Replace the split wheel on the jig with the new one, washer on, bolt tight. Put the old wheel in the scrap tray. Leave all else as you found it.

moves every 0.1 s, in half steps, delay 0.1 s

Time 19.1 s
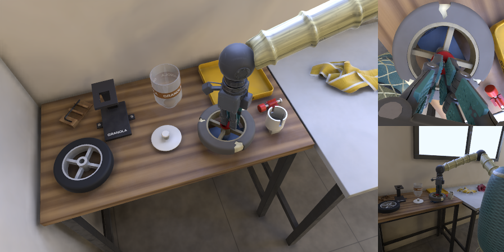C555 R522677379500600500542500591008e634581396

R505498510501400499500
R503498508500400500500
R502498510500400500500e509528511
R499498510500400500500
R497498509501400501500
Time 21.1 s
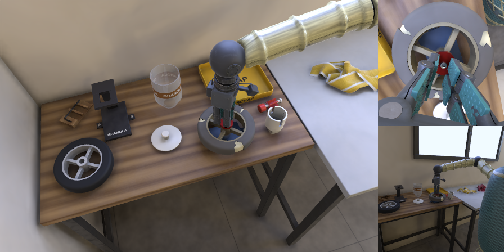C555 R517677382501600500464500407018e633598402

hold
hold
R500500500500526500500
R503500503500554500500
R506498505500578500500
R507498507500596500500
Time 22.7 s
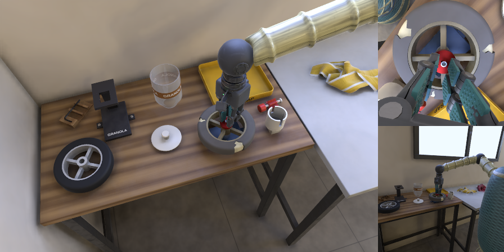C555 R522677382501600500437500578018e637590399

R501498487499602499500
R501500487500600497500
R498500490501600499500
R497500489500600500500e491480492
R494498489500602500500e491480492
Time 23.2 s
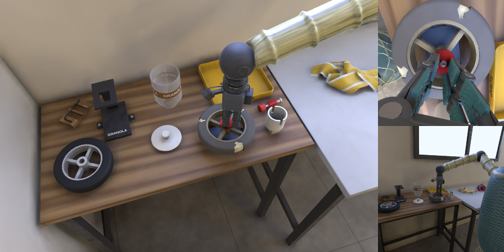C555 R523677380501600500528500596018e635583396

R494500492499602499500
R491498495499600499500
R490498496501600499500
R490500496501602499500
R489500498500604500500e478470485
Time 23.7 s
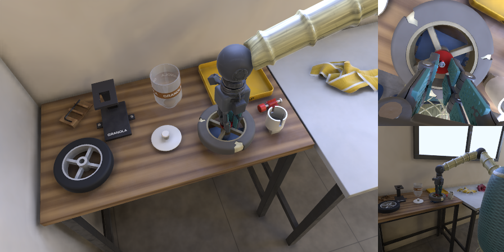C555 R521677378501600500595499533018e631575393

R489500500500606500500e480470484
R490498502500606500500e477466481
R492498503499600499500e478464479
R493498504500584500500e480470481
R494500503501562499482e484478485
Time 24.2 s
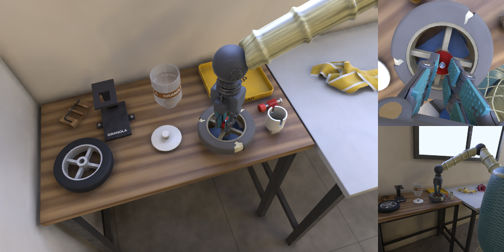C555 R518677378501600499579499439018e625566388

R499500501501532499500
R497498500500510500500
hold
R500498497500494500500
R501498496500472500500
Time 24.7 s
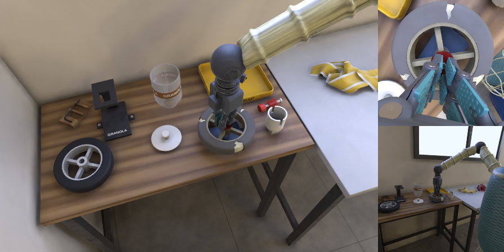C555 R517677379501600500558500419008e623563386

R505498494500446500500
R507498493499420501500
R510498493499400501500
R511498494500394500500
R513498495500394500500
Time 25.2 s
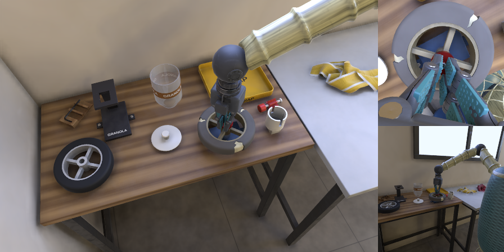C555 R518677378500600500593500463008e627569390

R513498498499394499500
R513498498499396499500
R513498501500396500500
R511498502500398500500
R511498505500398500500
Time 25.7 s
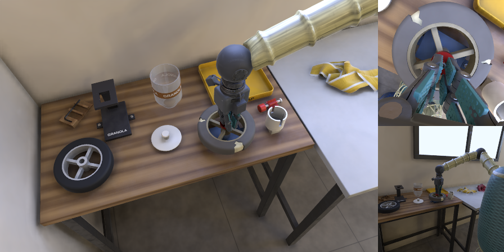C555 R521677378500600500582500557008e632578394

R510498507499396499500e516534515
R509498508500396500500e515534514
R506500508500398500500e512528511
R505500510501398499500e506524508
R502500510501398499500
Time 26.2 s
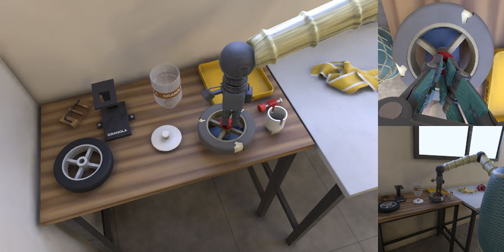C555 R522677380500600499501501600008e636586398

R500500508501398499500
R499500510501396501500
R497500509501396501500
R496500507500398500500
R495500506501398499500
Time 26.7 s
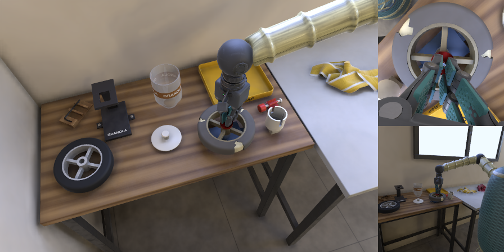C555 R521677382500600500418500557008e636591400

R493500504503398500500
R493500502501398501500
R492500500501396501500e495522509
R491500497501396501500
R493500496500396500500
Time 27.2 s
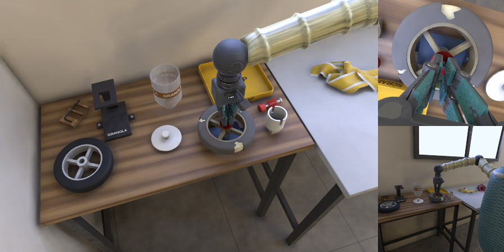C555 R518677383501600500406501466008e634595401

R493500493499400501500
R494500495500416503500
R496500496500440503510
R497500497500470500500
hold
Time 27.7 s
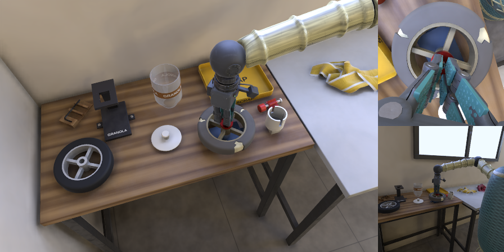C555 R517676382500600500460500408010e633598402

hold
hold
hold
R501500501500524500500
R504500504500552500500
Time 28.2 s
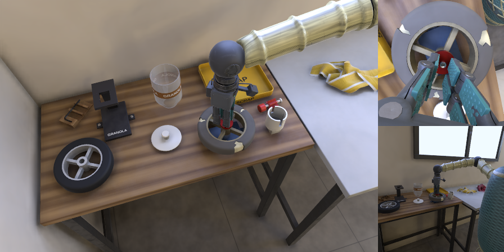C555 R517677381501600500461500408018e632598402

R506498505500578500500
R506498505501596499500e506492497
R507500504501602499500
R510502504500602500500
R511498502500602500500
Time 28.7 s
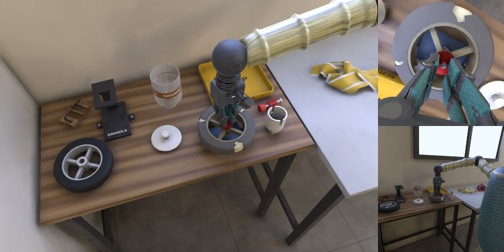C555 R519677383501600500406501465018e634596402

R508496500499600499500
R508500497499600499500
R508500497501602499500e507488496
R510500493501602499500
R507498493500600500500
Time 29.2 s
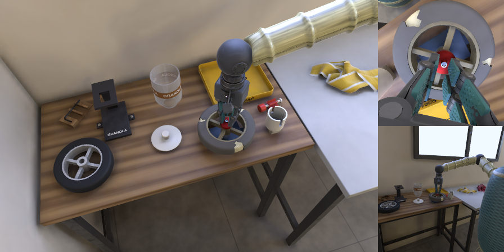C555 R521677383501600500418500557018e636592400

R505498491499600499500
R504498490499602499500
R502500489501602499500
R501500487501600499500e496482493
R498498490500600500500
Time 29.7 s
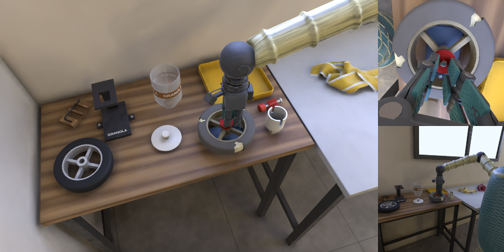C555 R523677380501600500500500600018e636586398

R497500492500602500500
R495500490499602499500
R493498490499602499500
R491498492501600499500
R490498496501600499500e481472488
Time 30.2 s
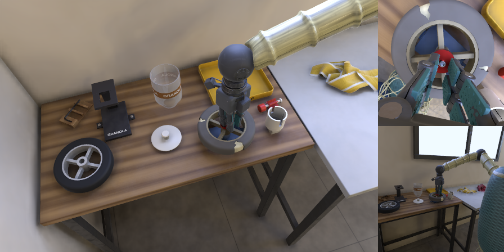C555 R522677378501600500582500558018e633579395

R490500496500602500500
R490500499500604500500
R489498500500606500500
R487500502500606500500
R492500503499600499500e478468482
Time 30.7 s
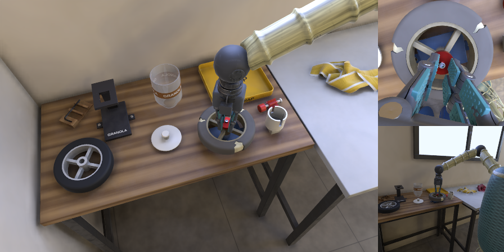C555 R519677378500600500593500464018e627570391

R493500504500584497500e480476486
R494498503501562499482e484480488
R497498503500532500500
R500498500
hold
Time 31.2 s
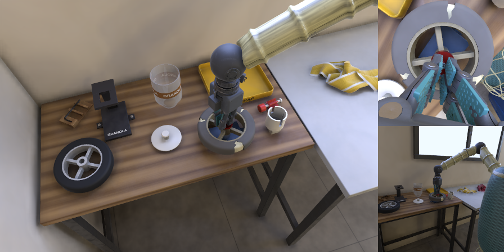C555 R517677379501600500559499419008e623564387

R501500499500494500500
R503500497500472500500
R505500494500448500500
R508500494500422500500
R510500493500402500500
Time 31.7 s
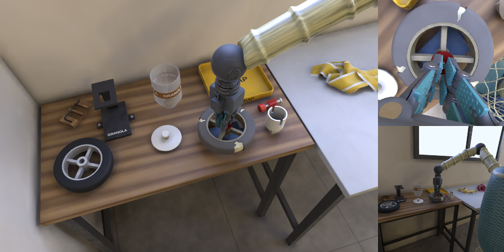C555 R518677378501600500579499438008e624566388

R511500494500394500500
R513500495499394501500
R513500498499394501500
R513500501500396500500
R513500501500398500500
